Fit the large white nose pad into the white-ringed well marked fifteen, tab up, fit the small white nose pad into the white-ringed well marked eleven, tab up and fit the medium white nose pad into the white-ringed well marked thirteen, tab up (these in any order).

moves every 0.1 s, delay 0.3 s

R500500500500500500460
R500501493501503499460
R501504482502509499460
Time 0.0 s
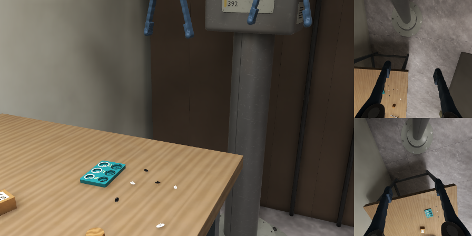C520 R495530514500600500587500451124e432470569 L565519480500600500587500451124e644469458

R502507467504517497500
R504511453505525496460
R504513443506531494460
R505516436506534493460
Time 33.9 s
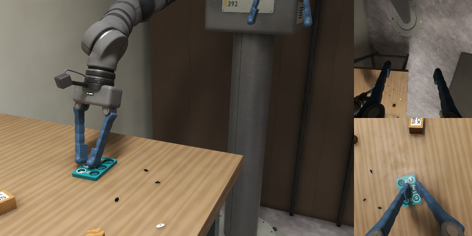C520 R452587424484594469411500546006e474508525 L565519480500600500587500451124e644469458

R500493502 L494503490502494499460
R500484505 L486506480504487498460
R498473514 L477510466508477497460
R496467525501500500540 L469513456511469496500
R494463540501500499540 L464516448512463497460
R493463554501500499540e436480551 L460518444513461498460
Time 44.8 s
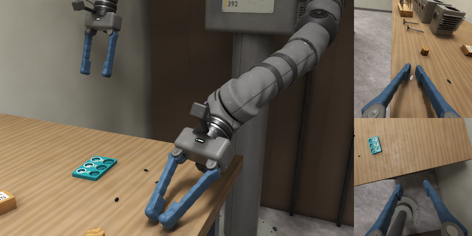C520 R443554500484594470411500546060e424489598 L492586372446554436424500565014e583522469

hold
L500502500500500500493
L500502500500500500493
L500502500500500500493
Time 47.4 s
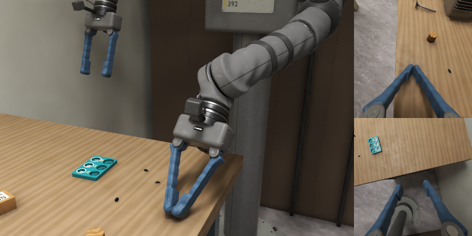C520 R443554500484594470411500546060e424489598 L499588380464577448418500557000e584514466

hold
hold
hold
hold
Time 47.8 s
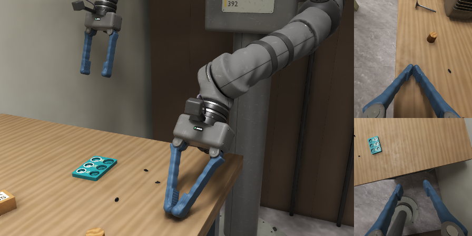C520 R443554500484594470411500546060e424489598 L499588380464577448418500557000e584514466

L500499499
L500496498500499499500
L500492498501498499500
L499489500501498499518
L497491505502497499500
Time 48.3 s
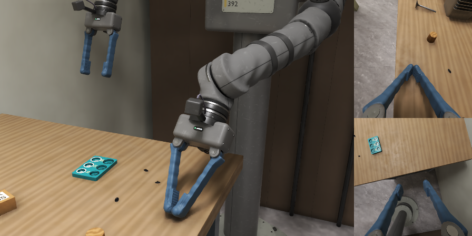C520 R443554500484594470411500546060e424489598 L499588380464577448418500557000e583514466

L495495509502497499500
L495498510502497499500
L495500509501497499500
L497501506501498499500
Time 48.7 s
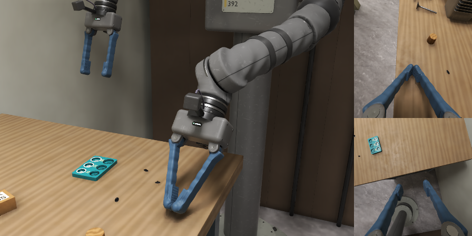C520 R443554500484594470411500546060e424489598 L499585380466579448416500555013e583512466

hold
hold
hold
L499503502500499500494
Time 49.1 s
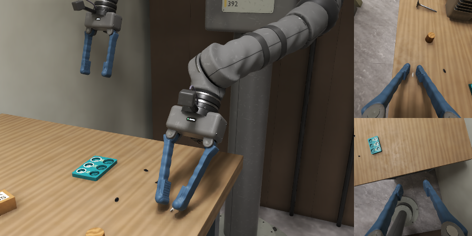C520 R443554500484594470411500546060e424489598 L497585383468580448415500552018e582511466

L498506503
L498508503
L499508502
L500506501
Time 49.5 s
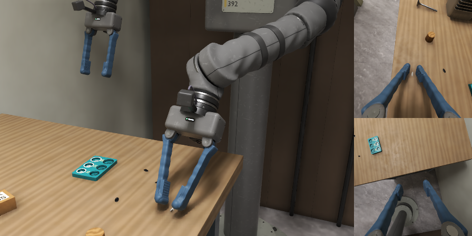C520 R443554500484594470411500546060e424489598 L497586383469580448414500551018e581512466

hold
hold
L500502499500500500494
L500502499500500500494
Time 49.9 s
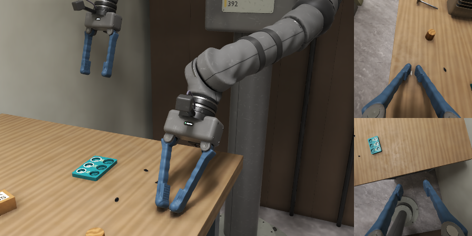C520 R443554500484594470411500546060e424489598 L497588384469580448414500551012e580513467

L501501499500500500494
hold
hold
hold
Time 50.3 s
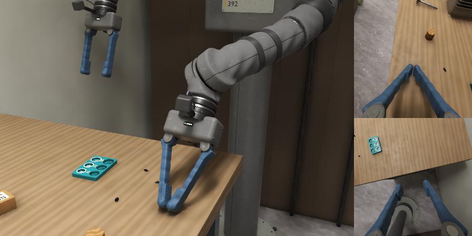C520 R443554500484594470411500546060e424489598 L496588384469580448414500551000e580513467

L501500500
L500498501
L501498504501500499500
L503498510503502498500
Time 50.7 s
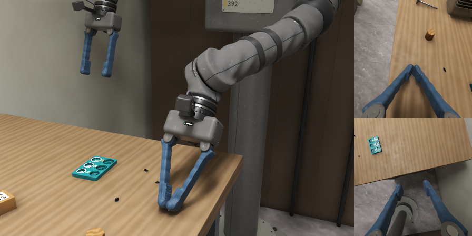C520 R443554500484594470411500546060e424489598 L497588384469580448414500552000e580513467

L507499520506504496500
L510500530509506494500
L514501539512507492500
L515501546513508491500
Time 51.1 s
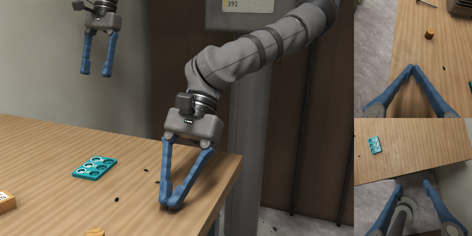C520 R443554500484594470411500546060e424489598 L497587387470582451415500553000e583511465

L513501539511507492500
L509500525508505495500
hold
hold
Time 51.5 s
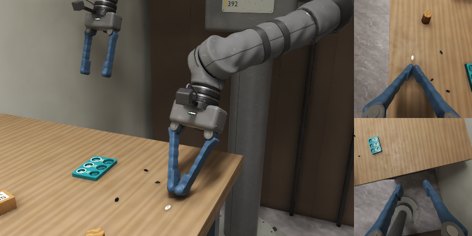C520 R443554500484594470411500546060e424489598 L502587399474589463419501559000e590508461

hold
hold
L497498493498499501518
L493497485496498503500
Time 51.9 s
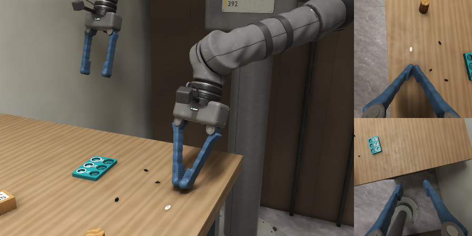C520 R443554500484594470411500546060e424489598 L503588402475591467421500561000e591507461

L489496477494497504500
L485496472494496505500
L485497469493496505500
L485498470493496505500
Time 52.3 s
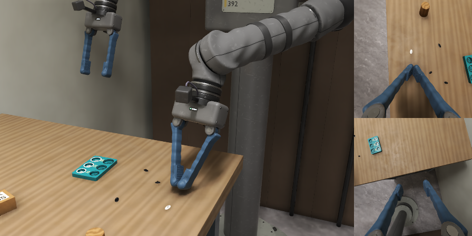C520 R443554500484594470411500546060e424489598 L501587398473589464420500560015e589508462

L487500474492496505500
L489500479492496505500
L492501486493497504500
L496500490495498503500
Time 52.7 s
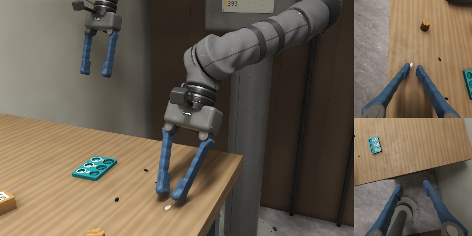C520 R443554500484594470411500546060e424489598 L496586389470585457417500556018e581510466

hold
hold
L499501499499499500500
hold
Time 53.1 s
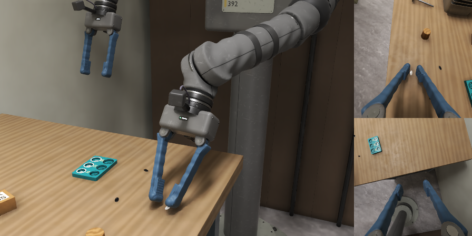C520 R443554500484594470411500546060e424489598 L494586385468581451416500554018e578511468

hold
hold
hold
L501502499500499500494
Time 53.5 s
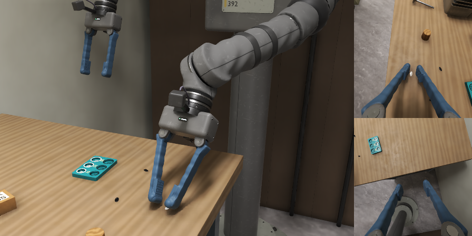C520 R443554500484594470411500546060e424489598 L494586385469581450415500553018e577511468

L501504499499499501500
L501506499
L501507499
hold
hold
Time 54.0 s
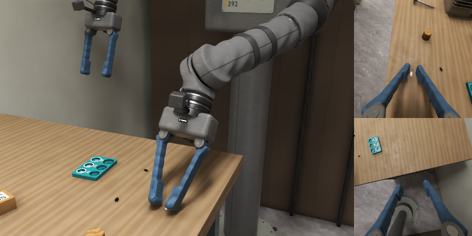C520 R443554500484594470411500546060e424489598 L494587385469580449415500552014e577512468

hold
L500503500500500500494
L500503500500500500494
L500502500500500500494
hold
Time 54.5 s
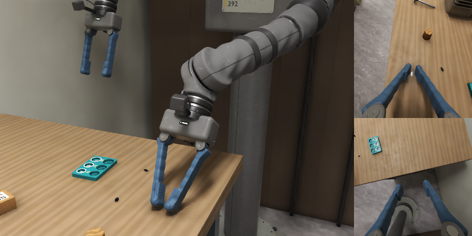C520 R443554500484594470411500546060e424489598 L495588385469580449415500552008e577513469

hold
hold
hold
hold
